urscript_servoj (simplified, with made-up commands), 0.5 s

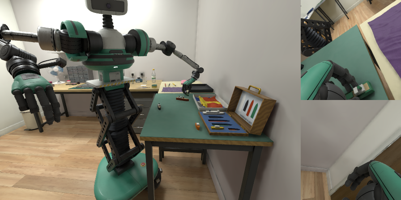R joints 68 109 -84 129 55 -24 38, 414 -396 200, 25 2 -97, 97 9 25, 21, tips 14 29 124, 24 65 125, 7 65 126, -10 40 66, -21 39 60. L joints 1 89 -41 61 122 -88 -168, 171 621 25, 0 1 -100, 62 79 0, 16, tips 15 -30 124, 24 -60 126, 6 -61 125, -10 -40 64, -21 -39 57. Torso joints 316. Base. Camera 845 -413 347, -72 63 -30, 67 74 -4
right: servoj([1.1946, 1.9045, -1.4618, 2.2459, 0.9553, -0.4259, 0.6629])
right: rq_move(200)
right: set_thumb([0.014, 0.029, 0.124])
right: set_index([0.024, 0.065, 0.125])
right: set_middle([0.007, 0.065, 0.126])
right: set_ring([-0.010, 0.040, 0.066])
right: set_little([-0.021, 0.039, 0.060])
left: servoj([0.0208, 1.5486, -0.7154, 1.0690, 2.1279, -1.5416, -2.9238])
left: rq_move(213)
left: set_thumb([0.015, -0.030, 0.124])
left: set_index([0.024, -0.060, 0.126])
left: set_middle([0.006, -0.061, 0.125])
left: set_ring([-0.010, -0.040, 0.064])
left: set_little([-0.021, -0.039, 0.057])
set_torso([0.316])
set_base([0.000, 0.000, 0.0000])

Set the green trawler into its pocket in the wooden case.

right: servoj([1.1949, 1.9037, -1.4618, 2.2459, 0.9544, -0.4270, 0.6637])
right: set_middle([0.007, 0.065, 0.125])
right: set_ring([-0.010, 0.041, 0.066])
right: set_little([-0.021, 0.040, 0.060])
left: servoj([0.0151, 1.7238, -0.7424, 1.2169, 2.2832, -1.5375, -2.8524])
left: rq_move(253)
left: set_thumb([0.017, -0.047, 0.119])
left: set_index([0.022, -0.050, 0.123])
left: set_middle([0.006, -0.055, 0.123])
left: set_ring([-0.010, -0.040, 0.059])
left: set_little([-0.021, -0.040, 0.053])
set_base([0.000, 0.000, -0.0001])
